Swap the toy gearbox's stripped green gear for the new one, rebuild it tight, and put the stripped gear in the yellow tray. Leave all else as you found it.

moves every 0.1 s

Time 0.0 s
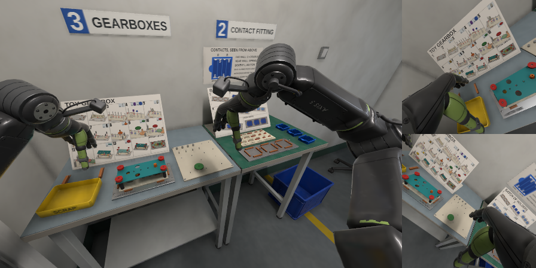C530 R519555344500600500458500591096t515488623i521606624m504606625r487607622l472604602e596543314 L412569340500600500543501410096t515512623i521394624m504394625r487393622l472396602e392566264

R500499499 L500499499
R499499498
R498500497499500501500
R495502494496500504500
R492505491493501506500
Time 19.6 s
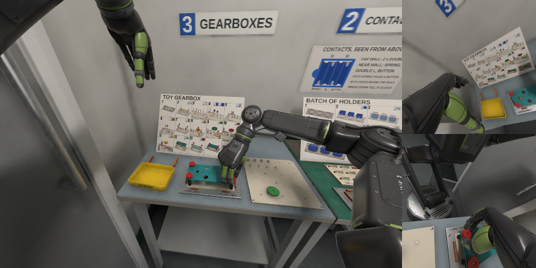C530 R526596343500600501434501425016t516531624i523562625m506562624r490542556l478542551e596547316 L464515348500600500509500400096t515512623i521394624m504394625r487393622l472396602e435510269

R498499500498445500500e457489527
R498499500498445500500e458487522
R498498499498456499500
R498498499499477499500
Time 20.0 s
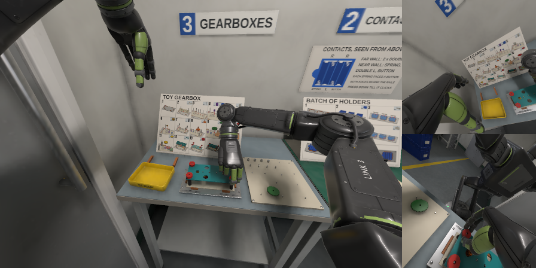C530 R526596343499600500498500400016t516531624i523562625m506562624r490542556l478542551e580543325 L464515348500600500509500400096t515512623i521394624m504394625r487393622l472396602e435510269

hold
hold
Rt499518494i499490497m499494497r500501500
Rt499513496i499493498m499496498
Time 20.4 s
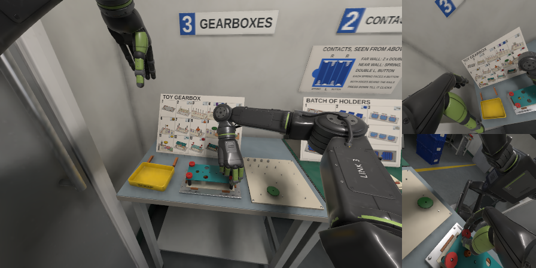C530 R526596343499600500510500401017t516531624i523562625m506562624r490543556l478542551e579543325 L464514348500600500509500400096t515512623i521394624m504394625r487393622l472396602e435510269

R499499499500501499500t499510497i499494498m500497499
R499499498500506499500t500504499i499497499m501498500
R499499498500514500500t500499500i500501500m501500500r500499500
R499499498501529500500t500497500i500503500m500502500e518501491
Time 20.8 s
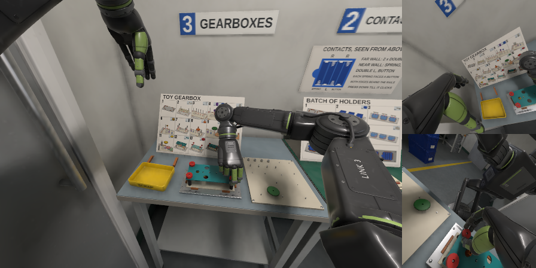C530 R526596343500600500504500400018t516530624i524563625m506563625r490543556l478542551e581543324 L464514348500600500509500400096t515512623i521394624m504394625r487393622l472396602e435510269

R499499498501544500500t500496500i500504500m500504500
R499499498501551500500
R499498498501553499500t501498500e539507474
R499498497501553499500t500499500i500502500m500501500r500499502l500499501
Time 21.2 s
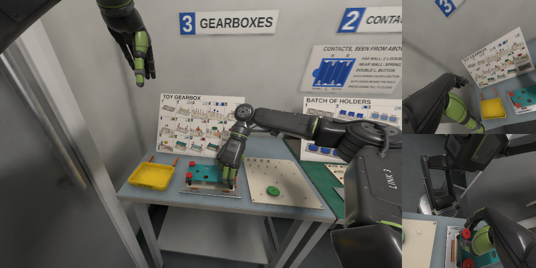C530 R526595343500600500442500419026t516526624i524567625m506567625r490542556l478542551e595545316 L464514348500600500509500400096t515512623i521394624m504394625r487393622l472396602e436510269

R499498497501553500500m500501500r500498506l501497503
R499499498501553500500m500501500r500499506l500499503
R498499499502553499500t500499500l500499502e529513469
R498499499502550499500r500500502l500500502
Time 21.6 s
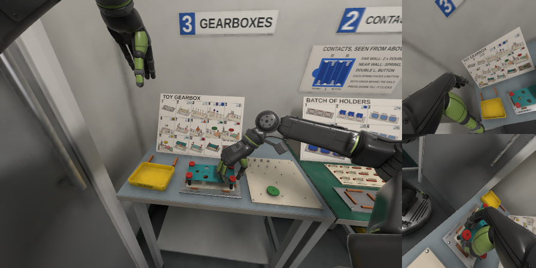C530 R526595343501600500400501495029t516525624i524569625m506568625r490541562l478540554e609551303 L464514348500600500509500400096t515512623i521394624m504394625r487393622l472396602e435510269

R498499498501546500500r500500502
R499499499501545500500l501500502
R500498499502545499500
R500498499501545499500m500501500r500500501l500500502
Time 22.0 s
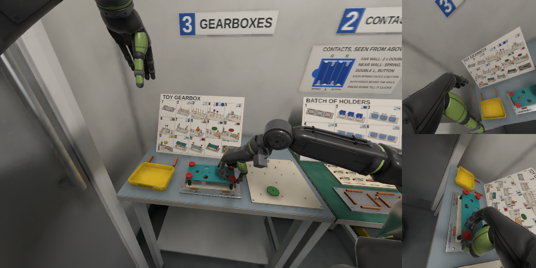C530 R525595343500600500414500552029t516524624i524569625m506569625r490541564l478540556e613555297 L464515348500600500509500400096t515512623i521394624m504394625r487393622l472396602e435510269

R500498500501546500500r500500502
R500499501501547499500l500500502e486483518
R500499500502549499500
R500498500502551499500
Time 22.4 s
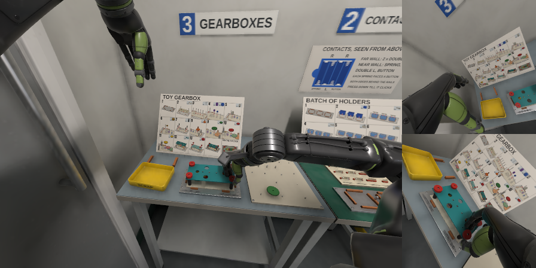C530 R525595343500600500467500594030t516524624i524569625m506569625r490541566l478540558e607548304 L464514348500600500509500400096t515512623i521394624m504394625r487393622l472396602e435510269

R500498500501553499500l500499501
R500498500501554498500e450469535
R500498500501553498500
R500498499501553498500e451472521
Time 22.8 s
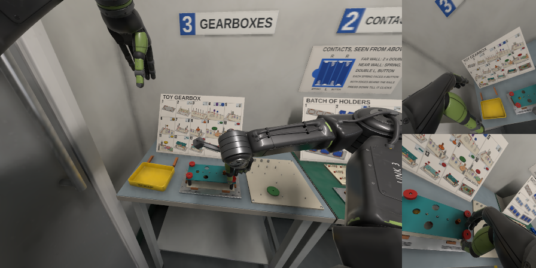C530 R525595343499600500552500586030t516524624i524569625m506569625r490541566l478539559e588537318 L464515348500600500509500400096t515512623i521394624m504394625r487393622l472396602e435510269

R500499498500553498500e454471514
R501498499501553498500e459473508
R500498499501545499500
R500499498500534499500e479491503
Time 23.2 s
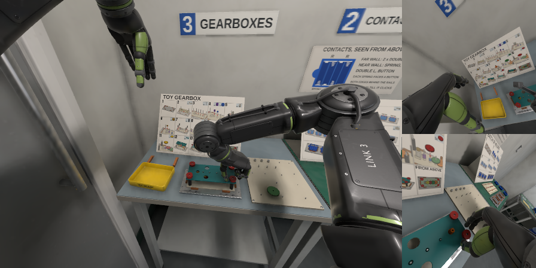C530 R526595343500600501596500527030t516524624i524569625m506569625r490541566l478539559e572527323 L464515348500600500509500400096t515512623i521394624m504394625r487393622l472396602e436510269

R500500498500529499500e483488500
R500499498500526500500e480478494
R499499499500516500500e487480493
hold
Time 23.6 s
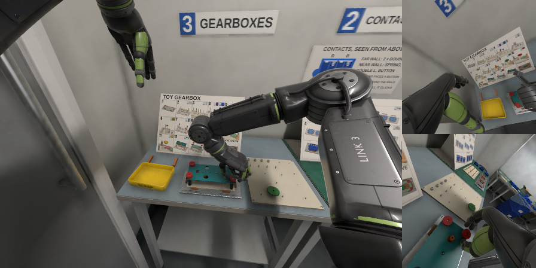C530 R525596343500600500600500491030t516524624i524569625m506569625r490541566l478539559e564520321 L464514348500600500509500400096t515512623i521394624m504394625r487393622l472396602e436510269

hold
hold
R500499499t499503500i500495500m500496500
R500498499
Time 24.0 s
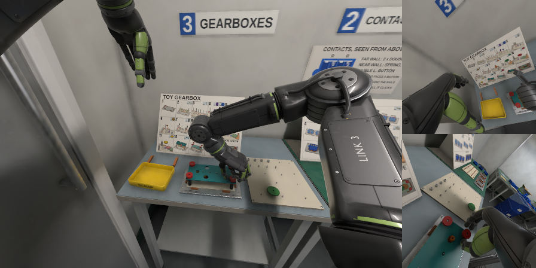C530 R525596343500600500600500491028t515525624i524568625m506569625r490541566l478539559e564519321 L464514348500600500509500400096t515512623i521394624m504394625r487393622l472396602e436510269

R500498499500498500500i500495500m500496500
R500498499500497500500t500503500i500496500m500496500
R499499499500494500500m500496500
R499499499500490500500t500503501
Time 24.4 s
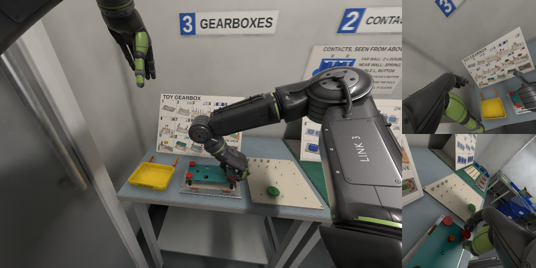C530 R526596343500600500600500496020t515528624i524562626m506564625r490541566l478539559e565519321 L464514348500600500509500400096t515512623i521394624m504394625r487393622l472396602e436510269

R499499498500479501500t500502499i500498499m500499499l501500500
R500499498500468501500t501509498i499495498m500496498r500500498l501501498
R500499499499457501500t501511497i499493498m500495498r500500497e521497491
R499500499499449500500t500511497l501500497
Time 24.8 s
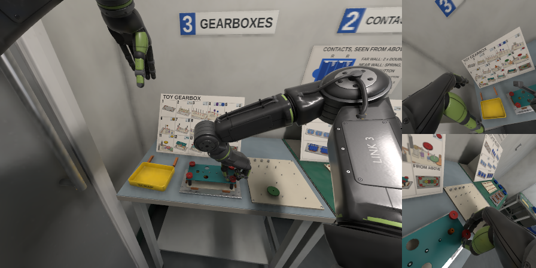C530 R526596343500600500595500532018t516529624i524562625m506563624r490541565l479540558e571519318 L464514348500600500509500400096t515512623i521394624m504394625r487393622l472396602e436510269

R499500498499446500500t500513496i499493498m499495498r500500497l500500498e544520491
R499500498499446501500t500515496m499494498r500500497l500500498e556540491
R499501498499446501500t501515495i498492497l500500498e560551486
R499501498499446501500t501516495i498490497m500492497r500500497l501501498e558553477
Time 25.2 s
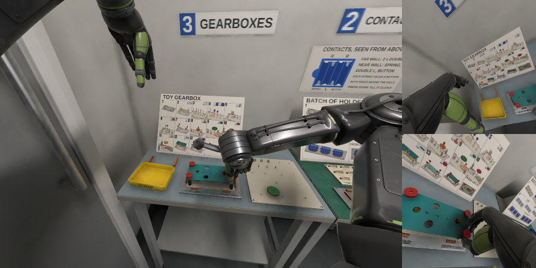C530 R525595343500600500532500595017t515530624i524561625m506562624r490541561l479540555e592532314 L464514348500600500509500400096t515512623i521394624m504394625r487393622l472396602e436510269

R499501498499448501500l500501498
R499501498499449501500
R499502497498452501500m500493498r500501498l500500498
R499502498498454501500
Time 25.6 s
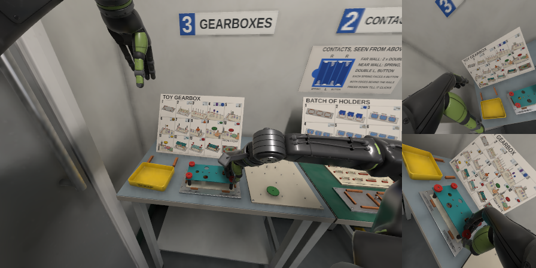C530 R526595343500600500458500591017t515530624i524561625m506562624r490541558l479541553e610550301 L464514348500600500509500400096t515512623i521394624m504394625r487393622l472396602e435510269

R499502498498456501500
R499502498498456501500t500517495r499501499l500501499
R499502498498456501500
R500502498498455501500
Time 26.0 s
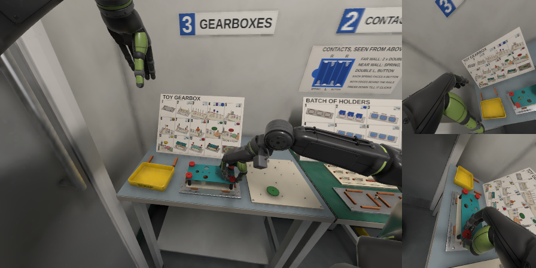C530 R526595343501600501415500553017t515529624i523560625m506561624r490542557l478541551e613555297 L464514348500600500509500400096t515512623i521394624m504394625r487393622l472396602e435510269

R500502499498455501500i499492498r500501499
R500502499497453500500
R500501500497449500500
R500501500497446501500
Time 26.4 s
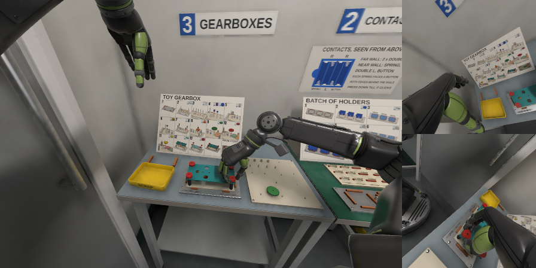C530 R526595343501600501403501477016t514529624i524560625m506562625r490543556l478542551e607550306 L464514348500600500509500400096t515512623i521394624m504394625r487393622l472396602e435510269

R500501500498445501500
R499500500498445500500
R499500501498445500500e458490531
R499500501498445500500e457489527
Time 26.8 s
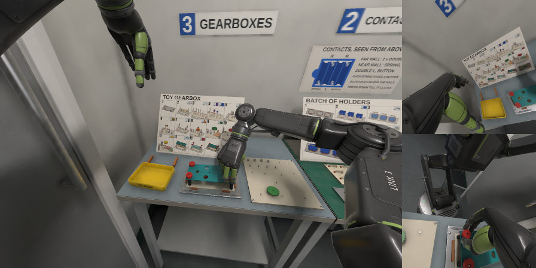C530 R526595343499600501451501413016t515530624i524561626m506562625r490543556l478542551e591546319 L464515348500600500509500400096t515512623i521394624m504394625r487393622l472396602e435510269

R498499500498446499500e459490522
R498499500498456499500i498490496
R498499500499477499500
hold
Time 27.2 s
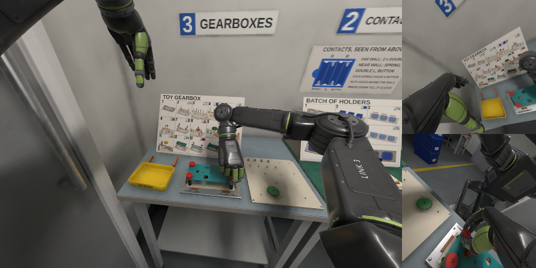C530 R526595343500600500508500400016t515530624i524561626m506562625r490543556l478542551e580543325 L464515348500600500509500400096t515512623i521394624m504394625r487393622l472396602e436510269

hold
hold
R498499499500507500500t500509497i499494498m500496498
R498500499500516500500t500501500i500499500m500499500e508499496
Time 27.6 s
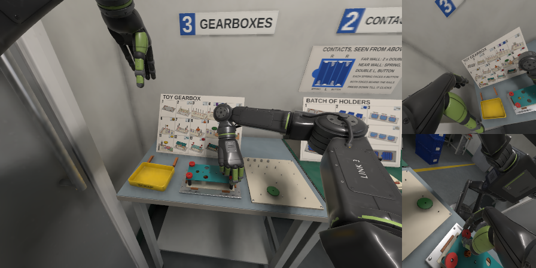C530 R526595343500600500507500400017t515530624i524561625m506563625r490543556l478542551e580544325 L464515348500600500509500400096t515512623i521394624m504394625r487393622l472396602e435510269

R498500499500531499500t500498500i500502500m500502500
R498499498500546499500t500496500i500504500m500504500
R498499498501553500500t500494500i500507500m500506500r500499502l500499501e537506478
R498498498501554500500t501494500i499507499l500499503
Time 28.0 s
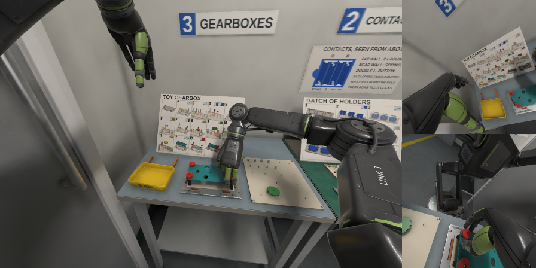C530 R526596343500600500458500409023t514527624i525565626m506566625r490543556l478542551e591545318 L464515348500600500509500400096t515512623i521394624m504394625r487393622l472396602e435510269

R498498497500554499500t501498500i499504500r500498506l500499503
R499498497500553499500r500499504l501499505
R498498498501553500500e533513468
R498498498501553500500i500499500r500500502l500500503
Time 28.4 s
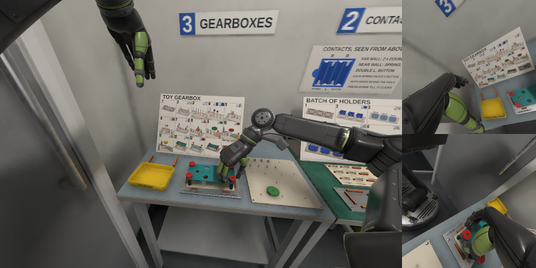C530 R526595343501600500406501467031t515524624i524570625m506570625r490541562l478540556e606550306 L464514348500600500509500400096t515512623i521394624m504394625r487393622l472396602e435510269

R498499498501550500500r500500502l500500502
R499499499501547500500r500500502
R499499500501545500500r500500502l500500501
R499499500501544499500r500500502l500500501
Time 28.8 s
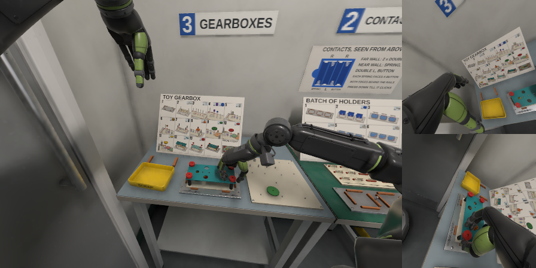C530 R525595343500600500411500546031t515524624i524569625m506570625r490541564l478540558e613555297 L464515348500600500509500400096t515512623i521394624m504394625r487393622l472396602e435510269

R499498499501545499500
R500498500501546499500e493488509
R501499501501547499500l501499501
R501499501502549499500
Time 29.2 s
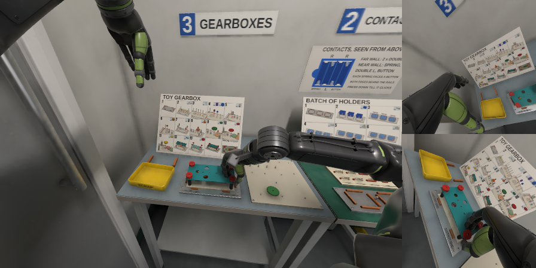C530 R525595343500600500452500587030t515524624i524569625m506569625r490541565l478540559e610550301 L464515348500600500509500400096t515512623i521394624m504394625r487393622l472396602e435510269

R500499500502552499500
R499498500501553499500
R499497500501554499500e451471534
R500498499501554498500
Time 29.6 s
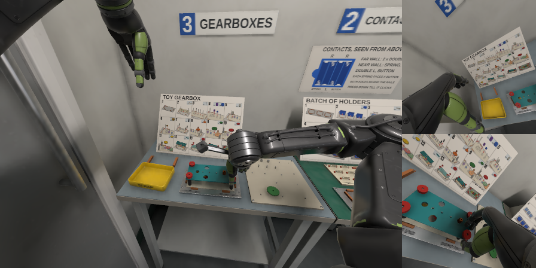C530 R525595343499600500536500593031t515524624i524569625m506570625r490541566l479539560e593538316 L464515348500600500509500400096t515512623i521394624m504394625r487393622l472396602e435510269

R501498499501553498500e451474521
R500499499500553498500e455471513
R500499499500552499500e460475508
R500499498500544499500
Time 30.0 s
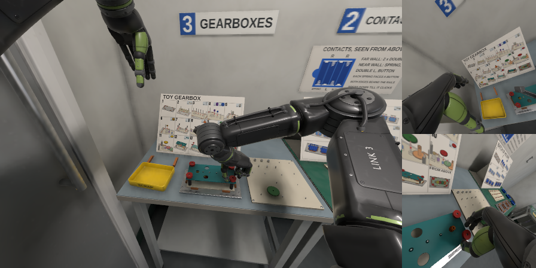C530 R526595343500600500592500540031t515524624i524569625m506570625r490541566l479539560e574528322 L464515348500600500509500400096t515512623i521394624m504394625r487393622l472396602e436510269

R500499498501534499500e480489502
R500500498500529499500e482487499
R499499498500525500500e481480495
R499499499500514500500
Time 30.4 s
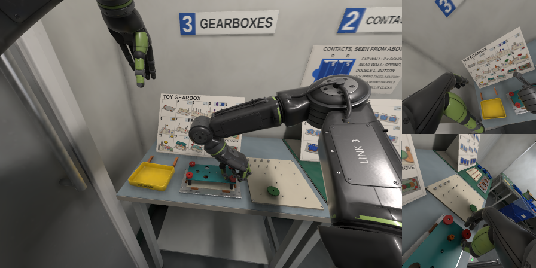C530 R526596343500600500600500495031t515524624i524569625m506570625r490541566l479539560e566521322 L464514348500600500509500400096t515512623i521394624m504394625r487393622l472396602e436510269

Re495493497
hold
R500498499500500500500
hold
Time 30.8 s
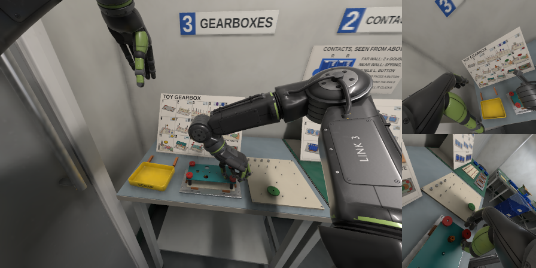C530 R526595343500600500600500491031t515524624i524569625m506570625r490541566l479539560e564519321 L464514348500600500509500400096t515512623i521394624m504394625r487393622l472396602e436510269

Rt500503501i500495500m500495500
hold
R500499498500499500500t500504500i500495500m500495500
R500499498500498500500t500505500i500496500m500495500
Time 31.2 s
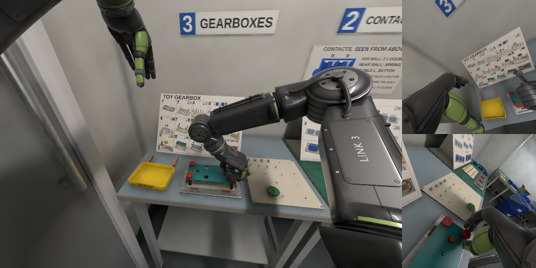C530 R526595343500600500600500491024t515526625i524565625m506565625r490541566l479539560e565519321 L464514348500600500509500400096t515512623i521394624m504394625r487393622l472396602e436510269

R500499499500497500500t500505500
R499499499500494500500t500504499i500498499m500499499l500500499
R499499499500488500500t501511496i499495498m500496497r500500498l500500498
R500499499500477500500t501517494i498492497m500493496r500500497l501500497
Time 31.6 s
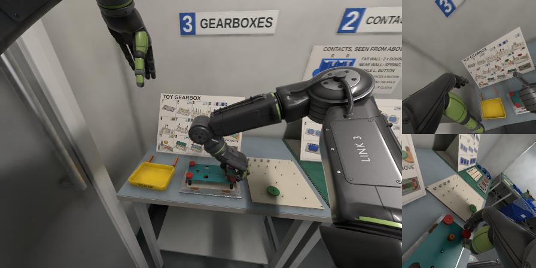C530 R526595343500600500600500502018t516529624i524562625m506563625r490541565l479539559e565519321 L464514348500600500509500400096t515512623i521394624m504394625r487393622l472396602e436510269

R500499499500465501500t501517495m500492497r500500497
R500499499499455501500t501517495i499492498r500500497l501501497e524498491
R500499498499448501500r500500497e534506490
R500500498499446500500l500500498e546521490
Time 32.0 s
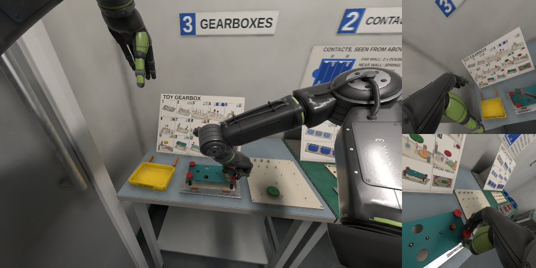C530 R526596343500600500585500553017t516530624i524562625m506562624r490541562l479539556e576520317 L464514348500600500509500400096t515512623i521394624m504394625r487393622l472396602e436510269

R499500498499446501500r500500497l500500498e555537488
R499501498499446501500e559549483
R499501498499446501500t500516495r500501497l500501498e556555476
R499501498499448501500
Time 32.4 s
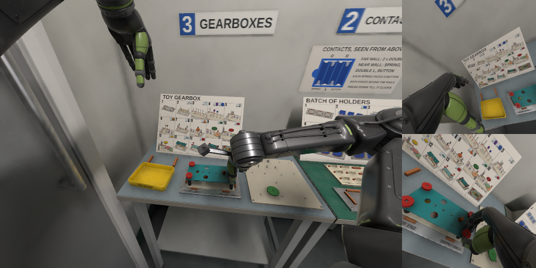C530 R526595343500600500509500600017t516531624i524562625m506562625r490541558l479540553e599539310 L464514348500600500509500400096t515512623i521394624m504394625r487393622l472396602e435510269

R499502497499450501500
R498502497498452501500r499501499l500501499
R498502498498455501500
R499502498498456501500
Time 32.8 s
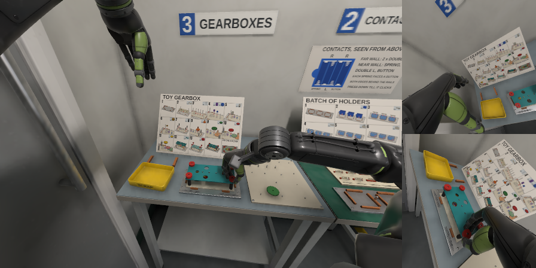C530 R526595343501600501441500581017t515530624i524561625m506562624r490542557l478541552e612553299 L464514348500600500509500400096t515512623i521394624m504394625r487393622l472396602e435510269

R499502498498456501500t501517495r500501499l500501499
R499502498498455501500
R499502498497455501500
R499502498497455501500
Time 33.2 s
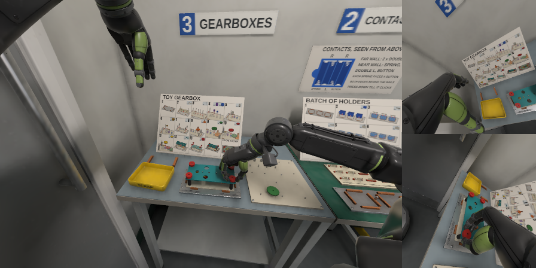C530 R526595343500600502407500536017t515530624i524561625m506562624r490543556l478542551e612554298 L464514348500600500509500400096t515512623i521394624m504394625r487393622l472396602e435510269

R499501498498452501500
R499501499498448501500
R499501499497445500500
R499500499497445500500
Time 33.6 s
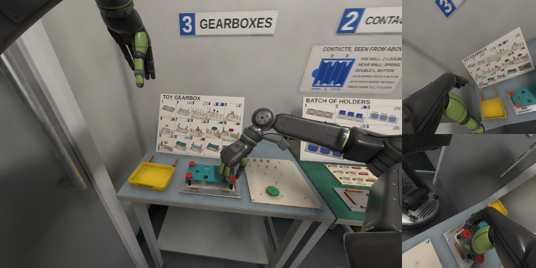C530 R526595343500600502407501464017t515530624i524561625m506562624r490543556l478542551e603549310 L464514348500600500509500400096t515512623i521394624m504394625r487393622l472396602e435510269

R499500500498445500500
R499500500498445500500e458491530
R499499500498445500500e458487525
R499499500498446500500
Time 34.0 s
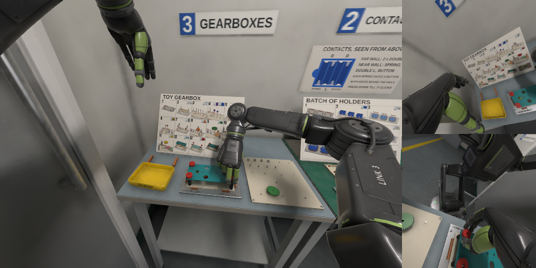C530 R526595343499600501474501403016t516531624i524562625m506562624r490543556l478542551e586544322 L464514348500600500509500400096t515512623i521394624m504394625r487393622l472396602e435510269

R499499500498460499500
R499499499499481499500
hold
hold
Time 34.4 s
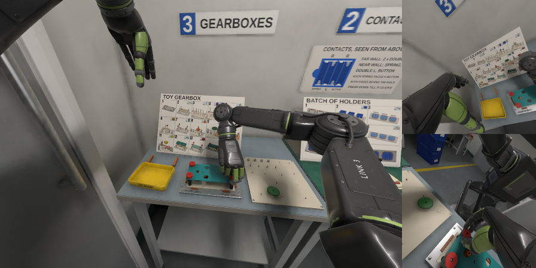C530 R526595343500600500510501401017t516531624i524562625m506562625r490543556l478542551e580544325 L464514348500600500509500400096t515512623i521394624m504394625r487393622l472396602e436510269

R499499499499502499500t500516495m500494498
R499499499500507500500t500508498i499496499m500497499e502498499
R499499498501515500500t500499500i500501500m500500499
R499500498501531500500t500497500i500502500m500502500
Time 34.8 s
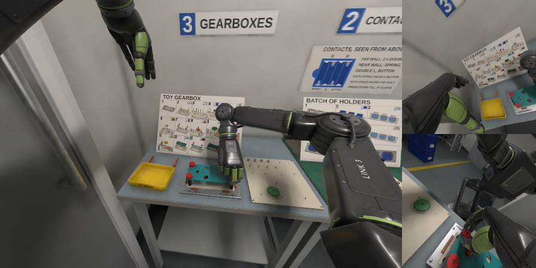C530 R526595343500600500499500400018t515530624i524563626m506563625r490543556l478542551e581543324 L464515348500600500509500400096t515512623i521394624m504394625r487393622l472396602e435510269

R499500498501545500500t500496500i500504500m500504500e530505484
R499499498501551499500t500495500i500506500m500506501r500499502l500499502
R499498497501553499500t500496500m500504500r500499504
R499498497501553500500t500498500m500502500r500497505l501498506e539509470
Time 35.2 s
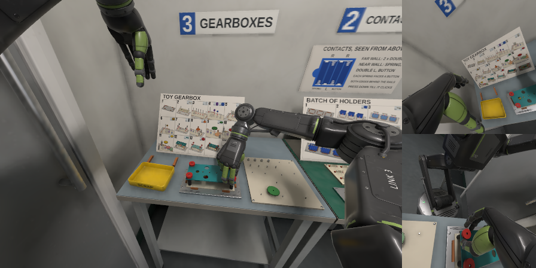C530 R526595343501600500432501426029t515525624i524569626m506569625r490542558l478541552e595546316 L464514348500600500509500400096t515512623i521394624m504394625r487393622l472396602e436510269

R499498498501553500500r500499506l500499503
R498498498501553500500r500500504l501498503
R498499499502552500500i499500500r500501503l501499503
R499499499502549499500r500500502l501499503
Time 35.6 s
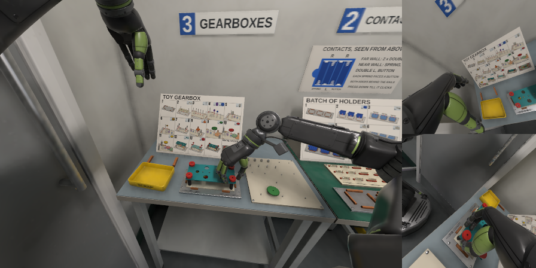C530 R526595343500600500400500497030t515524624i524570626m506569625r490541564l479539557e609552303 L464514348500600500509500400096t515512623i521394624m504394625r487393622l472396602e435510269

R499499499501546499500r500500502
R499499499501545500500l500500501
R499498499501545500500r500500501l500500501
R499498499501545499500
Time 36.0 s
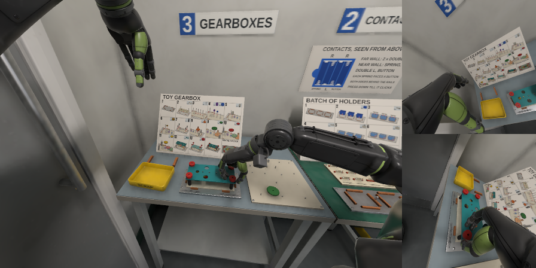C530 R526595343500600500415500553030t515524624i523570626m506569625r490541565l479539559e613555297 L464514348500600500509500400096t515512623i521394624m504394625r487393622l472396602e435510269

R500498500502546499500e493488509
R500499501502547499500
R500498501501549499500
R500499500501552499500
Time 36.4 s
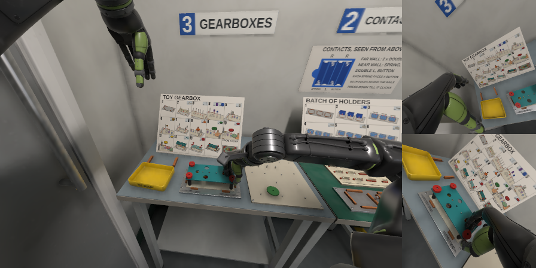C530 R525595343500600500477500597030t515524624i523570626m506569625r490541566l479539560e607548305 L464514348500600500509500400096t515512623i521394624m504394625r487393622l472396602e435510269

R500498500502553499500
R500498499502553499500e452472533
R500498499501554499500
R500498499500553498500e450470520
